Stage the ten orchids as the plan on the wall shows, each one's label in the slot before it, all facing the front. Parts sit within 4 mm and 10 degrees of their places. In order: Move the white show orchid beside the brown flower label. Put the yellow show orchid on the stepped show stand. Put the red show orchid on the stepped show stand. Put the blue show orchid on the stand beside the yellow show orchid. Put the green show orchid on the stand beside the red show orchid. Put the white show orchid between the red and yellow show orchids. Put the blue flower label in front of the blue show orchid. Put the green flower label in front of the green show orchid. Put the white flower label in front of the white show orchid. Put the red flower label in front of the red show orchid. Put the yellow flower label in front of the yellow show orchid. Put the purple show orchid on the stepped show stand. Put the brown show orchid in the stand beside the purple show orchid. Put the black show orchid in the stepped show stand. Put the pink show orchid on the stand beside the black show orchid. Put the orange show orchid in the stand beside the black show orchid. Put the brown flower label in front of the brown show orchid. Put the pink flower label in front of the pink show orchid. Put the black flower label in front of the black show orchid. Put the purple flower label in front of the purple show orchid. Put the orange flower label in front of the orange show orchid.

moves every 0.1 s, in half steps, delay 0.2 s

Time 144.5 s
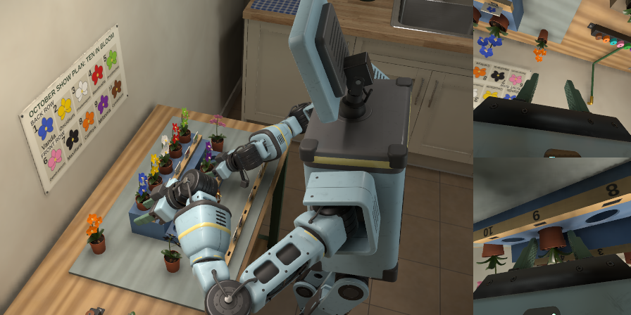C542 R480808577431564534456500410059e567776618 L441750472427567517478500403052e500729390

R551472438501484499500
R550482421500476500500
R548488411500474500500e494514478
R544494404500474497500e485516469
R538496401500474497500e480520460
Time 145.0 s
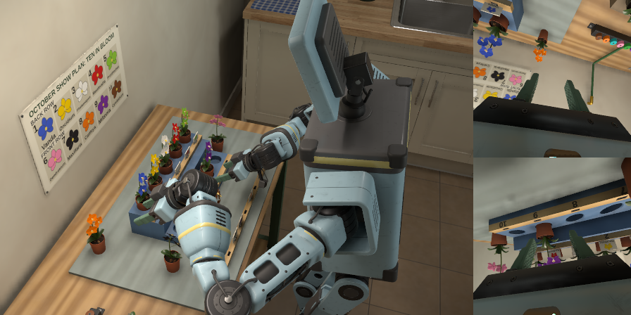C542 R494800561427564524468500405065e567779616 L441750472427567517478500403052e500729390

R527504399499472499500e479522455
R510508399500468500500e475518457
R496512414501470501500e475508465
R487518438500476503500
R488516464499484501500
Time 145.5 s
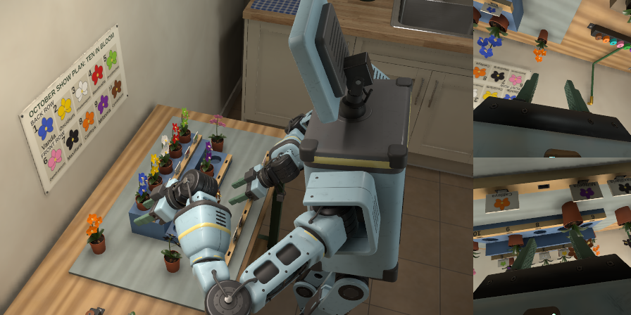C542 R501800535424565504495500400065e561783604 L441750472427567517478500403052e500729390

R494510486
R497502497
hold
hold
R479518502
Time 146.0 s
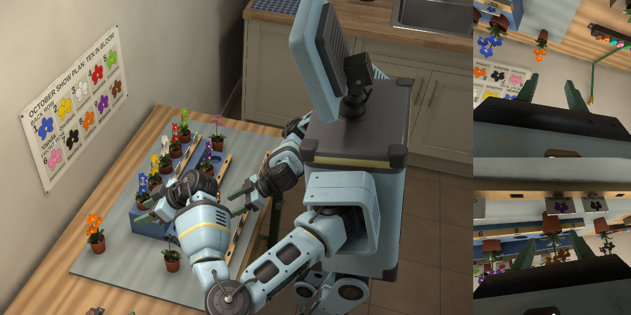C542 R499803528423564497504500400065e560783603 L441750472427567517478500403052e500729390

R458534501
R448542500
R452540499e486494495
R465530500e487494496
R477518501
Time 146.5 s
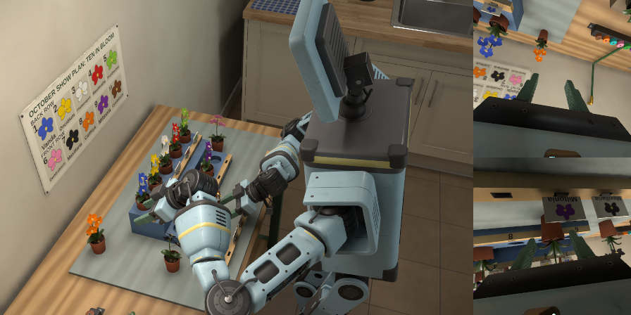C542 R489811528423564497504500400065e558783602 L441750472427567517478500403052e500729390

R489510500
hold
hold
R501500499500498500480
hold
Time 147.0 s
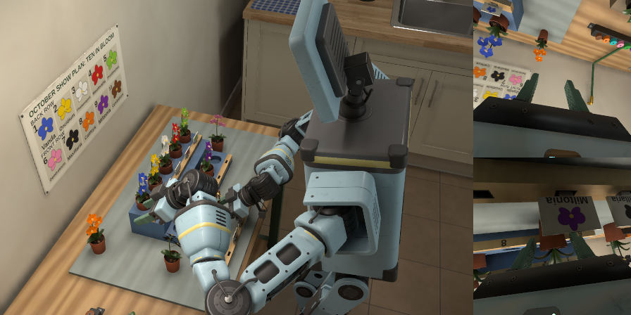C542 R486813528423564497504500400064e557783601 L441750472427567517478500403052e500729390

hold
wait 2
R501500501500502500497
hold
R500500500
hold
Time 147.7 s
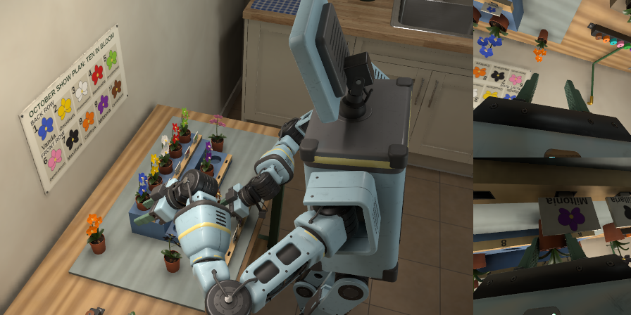C542 R487813528423564497504500400048e557783601 L441750472427567517478500403052e500729390

R500494500
R500468500
R499436501500498500500
R495410506e469474509
R493396513500498497500e461466512
R491392524500496497500e462460519
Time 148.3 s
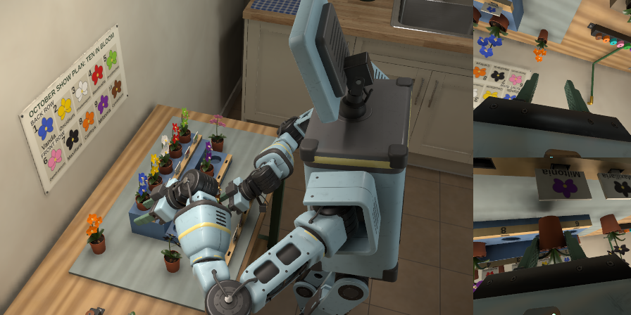C542 R486798529424564496505500400048e554780602 L441750472427567517478500403052e500729390

R491396536500496497500e470456529
R487404551500496497500e479450540
R483412564500494497500
R484426581500496497500
R486436591500498497500
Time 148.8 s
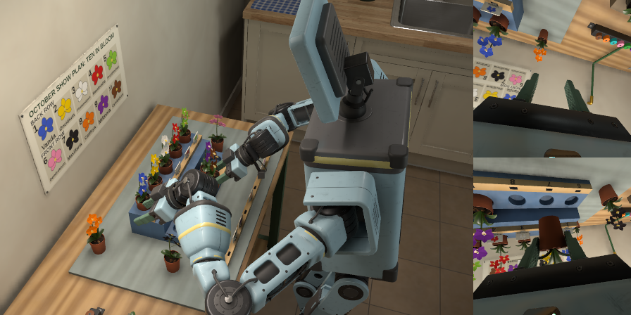C542 R483774540426567493510500400048e547767612 L441750472427567517478500403052e500729390

R492448599500502497500
R495458605500504500500
R499470609500508500500e561460569
R502480612499510501500e573462566
R506496613500508503500e587468560
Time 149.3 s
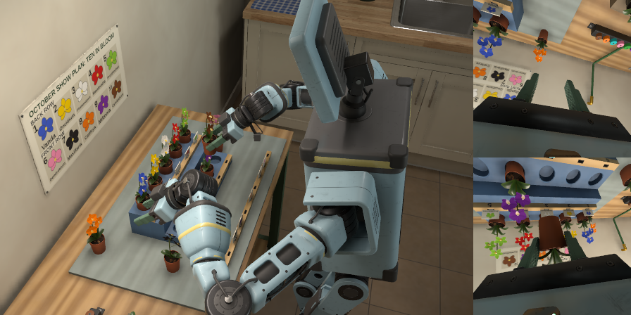C542 R481761570427568495507500400048e558756630 L441750472427567517478500403052e500729390

R509516610502506504500e596474552
R508542596502502504500
R508568579502498504500
R507590556502498504500
R505604535500498503500
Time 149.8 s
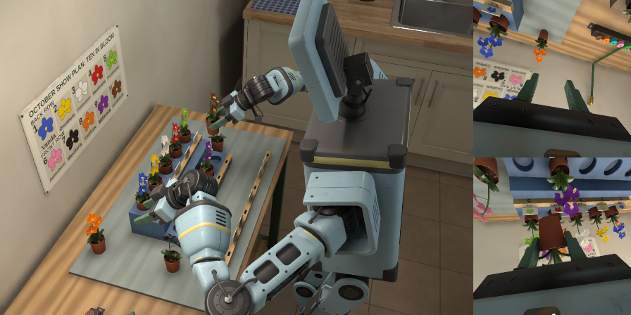C542 R482769594425566497504500400048e582749643 L441750472427567517478500403052e500729390

R502610518500496503500
R503608511
R503592506
R501570501
R501538499
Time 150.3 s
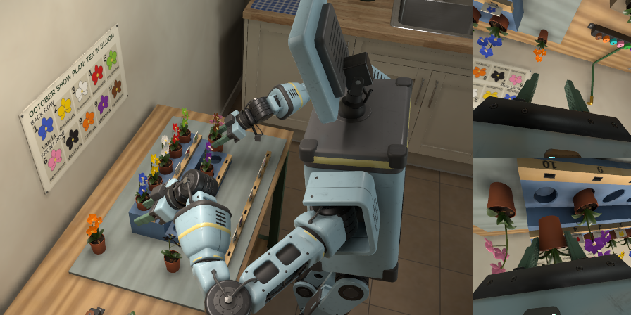C542 R483797599423564495506500400048e592756641 L441750472427567517478500403052e500729390

R501512499
hold
hold
R497512497
R494524495
R497530494
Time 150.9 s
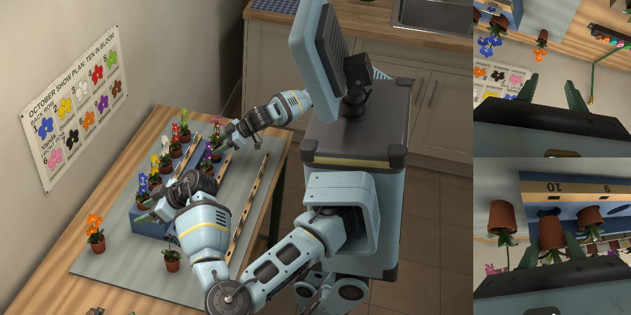C542 R483803599423564495506500400048e592759639 L441750472427567517478500403052e500729390

R500528500e498504496
R501528501e500504497
R501524501
R503518497
hold
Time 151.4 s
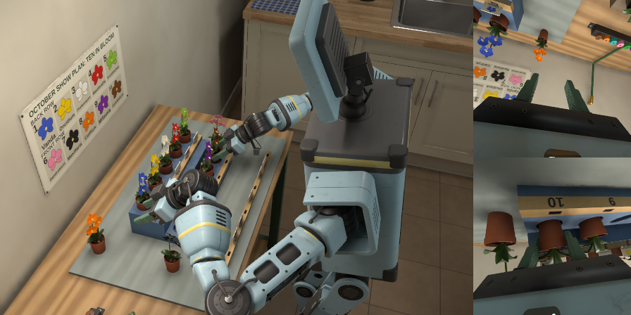C542 R483811598423564495506500400048e592762637 L441750472428567517478500403052e500729390

R500502500
hold
R499502501501498499511
hold
R500502500500500500500
hold
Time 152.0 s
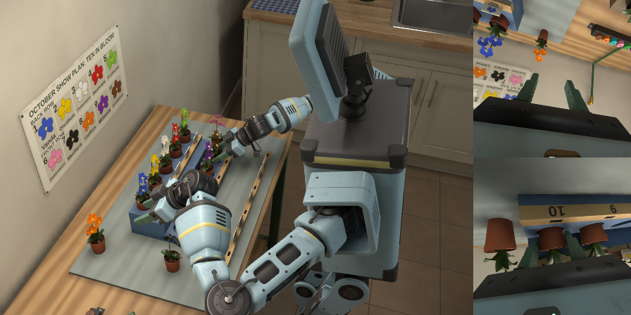C542 R483811598424564495507500400056e592762637 L441750472427567517478500403052e500729390

R503496500
R520480502
R541464503
R550458500
R546462489500498500506
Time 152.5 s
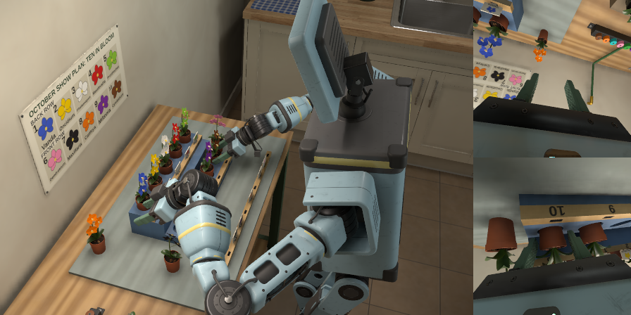C542 R487807599423564495506500400059e596759639 L440750472427567517478500403052e500729390

R533472459500490500500
R516482427500482500500
R504490402500478500500
R497494390500474500500
R490496386500472500500
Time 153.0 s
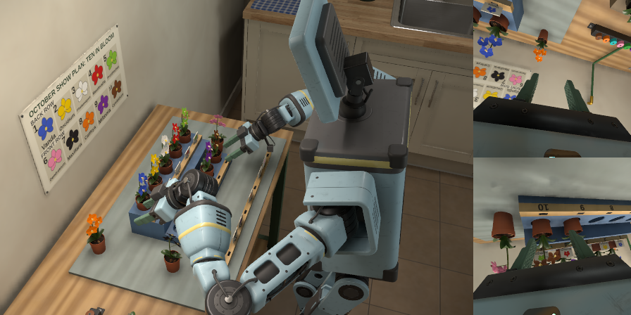C542 R495800588424564488515500401065e597758640 L441750472427567517478500403052e500729390

R483496387499472501500e438542466
R477498387499472501500e431538462
R470500389499472501500e427534458
R463498391499470501500e421528456
R456498395499470501500
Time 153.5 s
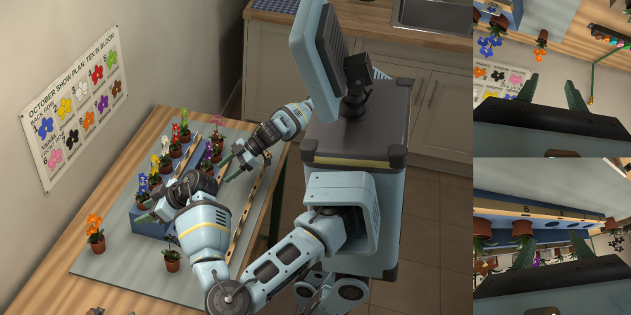C542 R490799554430563467543500410065e580770630 L441750472427567517478500403052e500729390

R453498398499470501500
R450498401499468501500
R449500402500468500500
R450502401500468500500
R452502400500468500500
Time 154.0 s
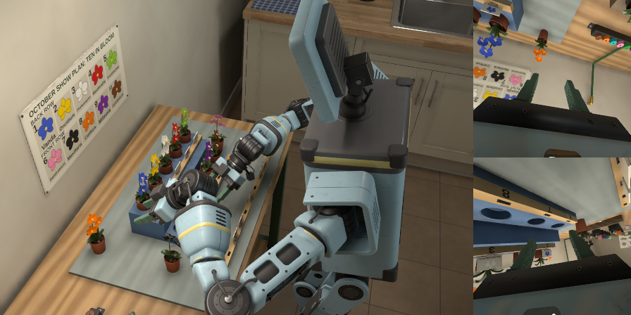C542 R479799529440562449565500424065e557772616 L441750472427567516478500403052e500729390

R453504401501468499500
R456506401503466497500
R459508404503468497500
R465510420501474499500
R476514441501482499500
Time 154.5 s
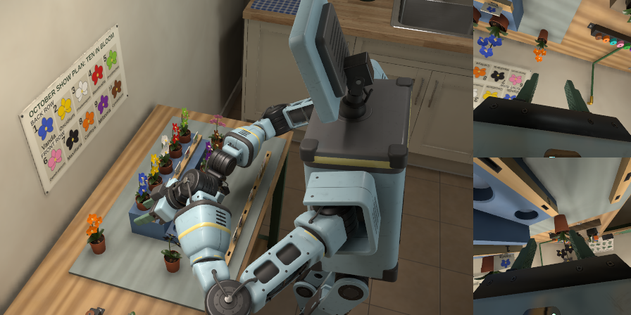C542 R466800502459563434585500448065e535765596 L441750472427567516478500403052e500729390

R488510469500490500500
hold
hold
hold
R494520483
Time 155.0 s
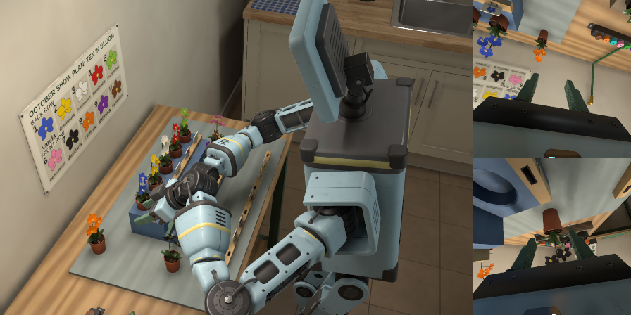C542 R462803491468564430591500458065e530763588 L441750472427567517478500403052e500729390

R485540464501500499500
R483546454
R482540458
R485530469
R491518480
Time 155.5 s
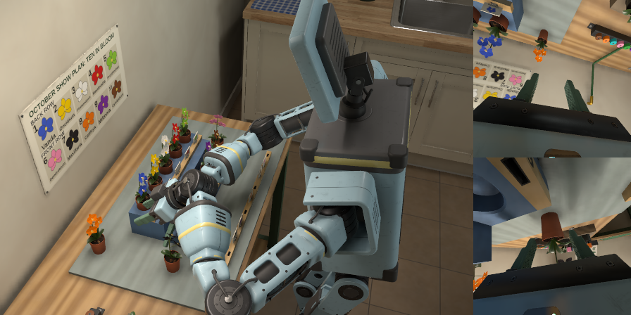C542 R459810483468564430591500458065e529766576 L440750472427567516478500403052e500729390

R495510490
hold
hold
R501500501500500500481
hold
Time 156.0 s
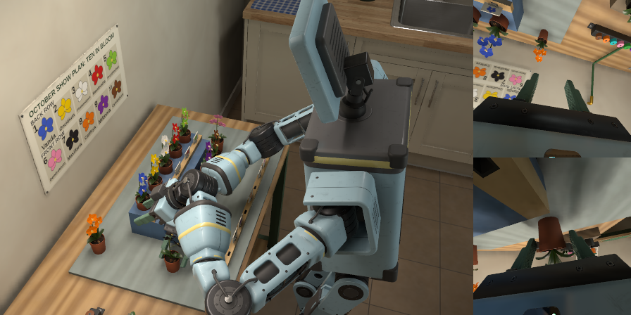C542 R457814479468564430591500458065e529766572 L441750472427567517478500403052e500729390

R500500500
hold
R499500501500500500497
hold
hold
R500500500
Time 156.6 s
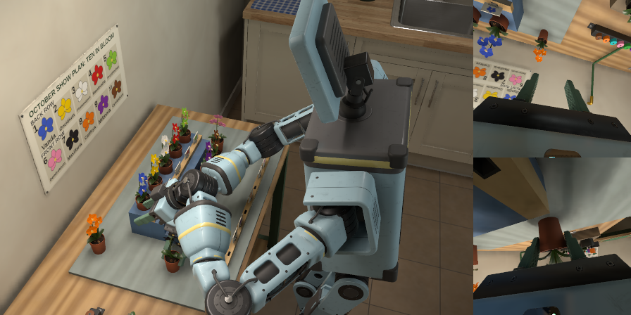C542 R457814480468564430591500458047e529766572 L441750472427567517478500403052e500729390

hold
R500496500
R499478501500506500500e493490516
R499458507500514500500e491484527
R499444521500524500500
R500434538500534500500
R500432552501538499500
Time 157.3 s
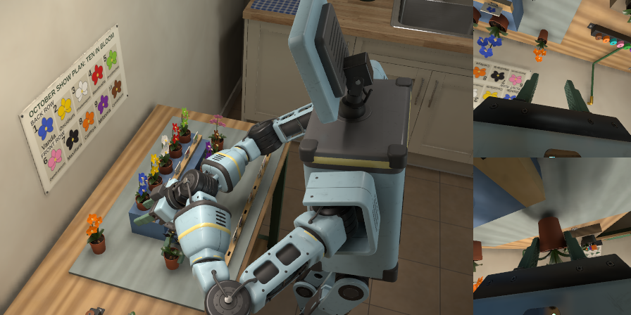C542 R457806482461565434586500449047e528764577 L440750472427567517478500403052e500729390

R500434561501538499500
R499438565501538499500
R501446566500538497500
R505456562500538497500
R506468558501538499500
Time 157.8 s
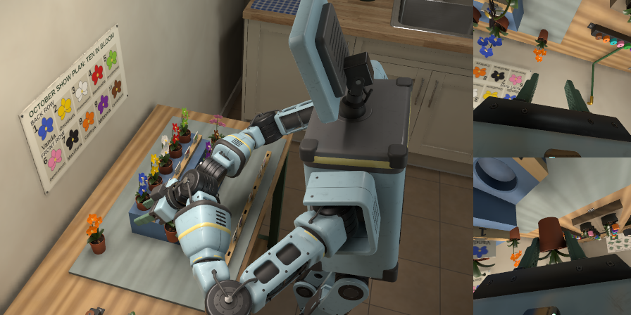C542 R457790497443566451566501424047e531764589 L441750472427567517478500403052e500729390

R507478551500538500500
R508486549500538500500
R511496549500538500500
R511502549500536500500
R514512552500536500500e514516505
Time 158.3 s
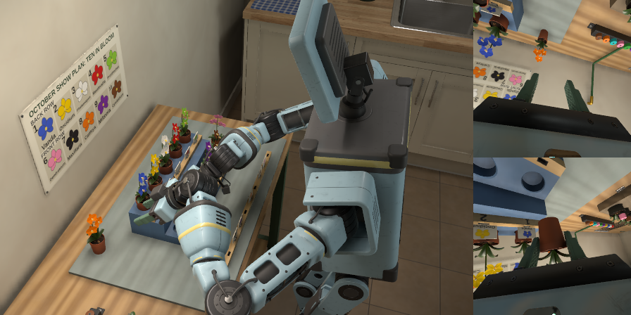C542 R459783512430566474535500406047e534768591 L441750472427567517478500403052e500729390

R516522556501538501500e519518507
R517534560501538501500e526524505
R517542560500538503500e531528505
R517554555500538503500e531532499
R516562548501536501500e529532492
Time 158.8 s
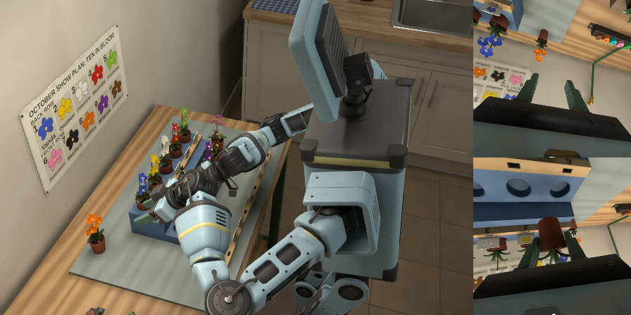C542 R463790529424565503496500400047e541774593 L441750472427567517478500403052e500729390

R511558532501530501500e521526484
R505544515500522500500e512518481
R504524504500512500500e505510486
R503508500
R500500500
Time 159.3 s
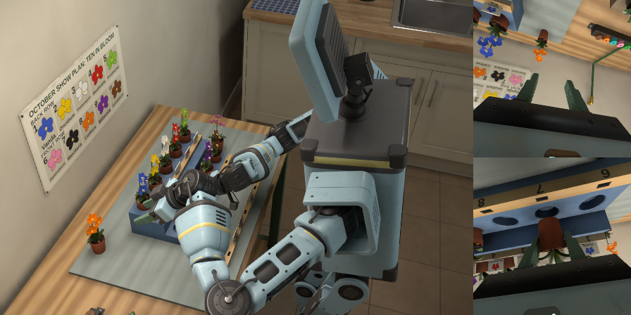C542 R465803536426564521472500404047e546780590 L441750472427567517478500403052e500729390

hold
R499502499
R494510500
R492520500
R494524500
R499526499
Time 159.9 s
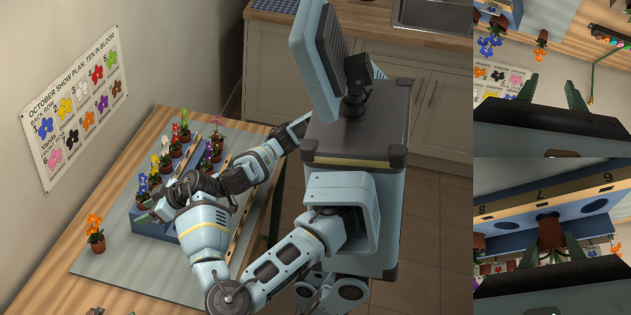C542 R465804536426564522472500404047e546780589 L441750472427567517478500403052e500729390

R500526500
R500524500
R501516501
R500506500
hold
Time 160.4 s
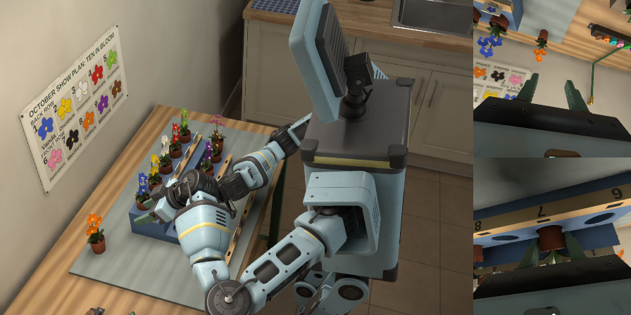C542 R464811536426564521472500404047e548782588 L441750472427567517478500403052e500729390

hold
R499504501500500497512
hold
hold
hold
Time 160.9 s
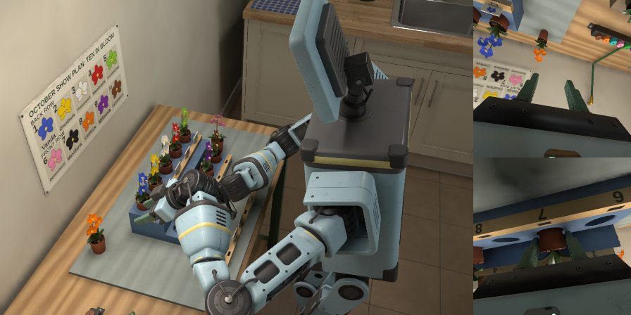C542 R464811536427565521472500404059e548782588 L441750472428567517478500403052e500729390

R513488495
R532472489e503500506
R548456487500498500506e503500511
R553444487500494500500e505498515
R548432499500484500500e507490534
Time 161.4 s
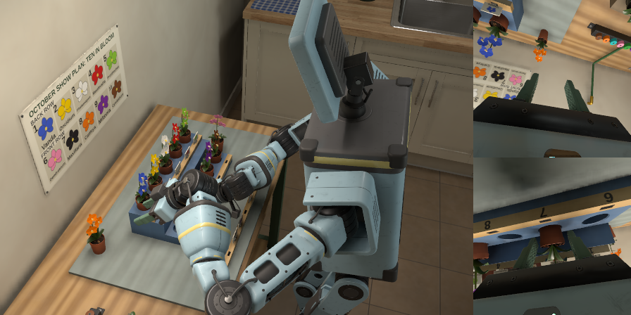C542 R472804534426565520474500404065e548782590 L441750472428567517478500403052e500729390

R535416522500472500500e505474565
R520412543500464500500e507458589
R510412559500462500500e514448601
R503416569500462500500e526438607
R502424576500462500500e538430608
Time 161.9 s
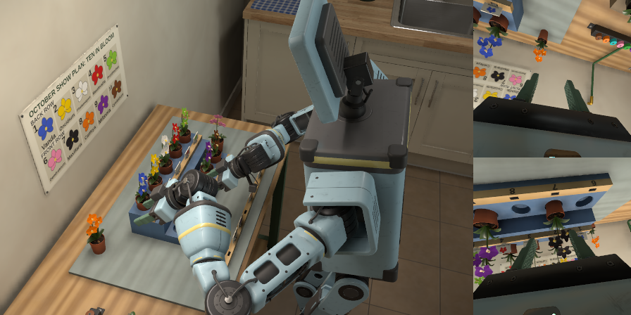C542 R479782544424565498502500400065e550774608 L441750472427567517478500403052e500729390

R501430583500464500500
R501440592500468500500
R503452596500470500500
R504462600499472501500
R506470605499474501500
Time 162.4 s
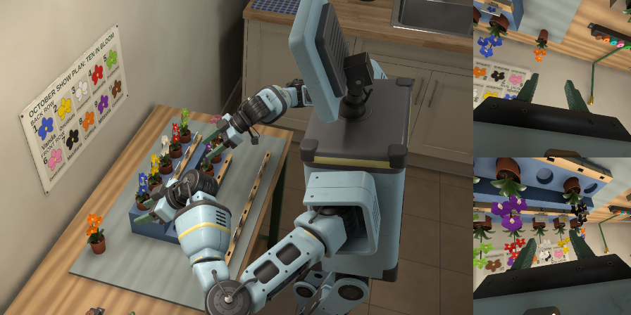C542 R479767565427565477530501405065e566754635 L441750472427567517478500403052e500729390

R506480607500476500500
R507488609499476501500
R510496609499476501500
R512504607500476503500
R513512606500476503500
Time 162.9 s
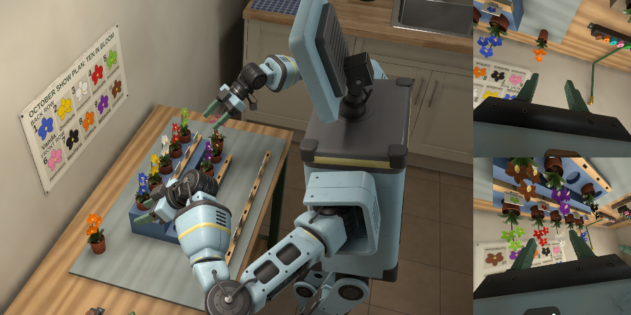C542 R481763597435564459553500415065e587738647 L441750472427567517478500403052e500729390

R516522603499476501500
R518532600499474501500
R521544597500470503500
R522556590500466503500
R523568577499464501500
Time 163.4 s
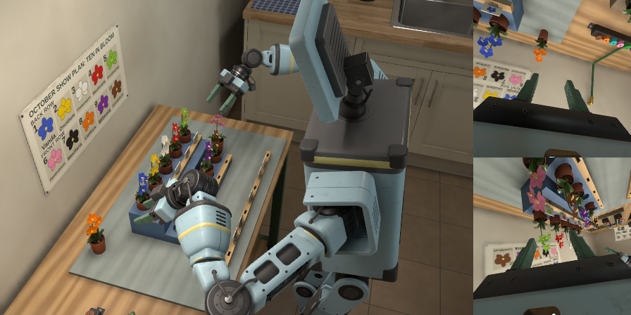C542 R485769622444562444571500429065e593738648 L441750472427567517478500403052e500729390

R522582564499462501500e444534483
R518594542499462501500
R512604517500462500500
R505600494500468500500
R498580476500476500500
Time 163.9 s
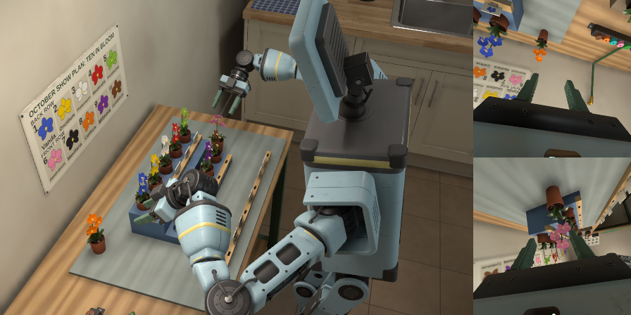C542 R490794637468559426592500460065e577748642 L441750472427567516478500403052e500729390

R495550476501484499500
R497524489
hold
hold
hold
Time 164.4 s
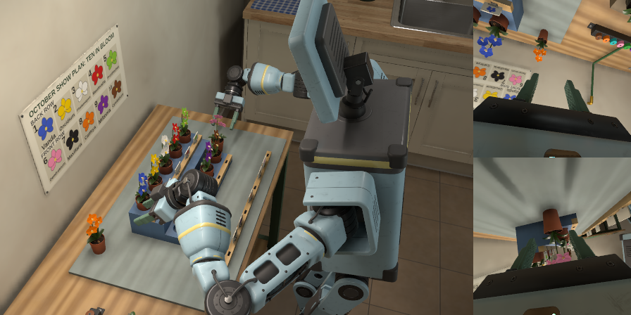C542 R490803634475559423595500469065e568753637 L441750472427567517478500403052e500729390

R494516478
R487534455
R484542447
R483538451
R488530464
R492520476
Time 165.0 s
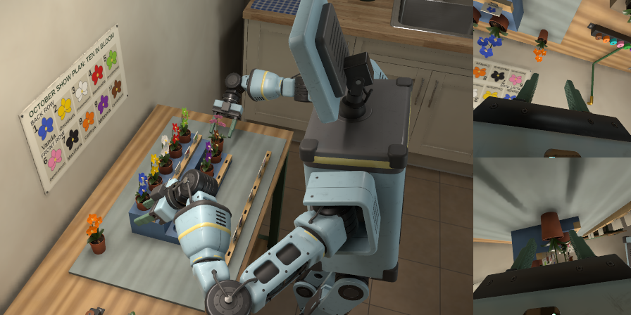C542 R487810625475559423595500469065e568758634 L441750472427567517478500403052e500729390

R497508489
R498502496
hold
R500500500500500500480
hold
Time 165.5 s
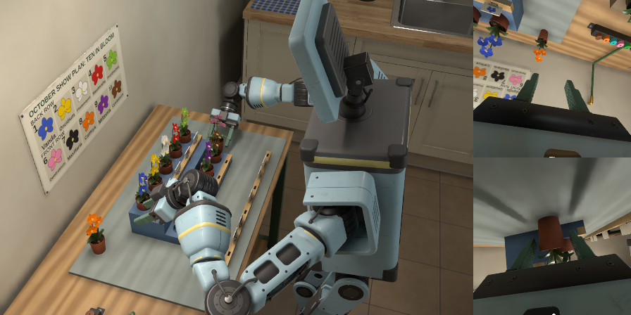C542 R486813620475559423595500469065e568760633 L441750472427567517478500403052e500729390

hold
hold
hold
hold
R499470501500504500500e519484518
R497436500500510500500e538472530
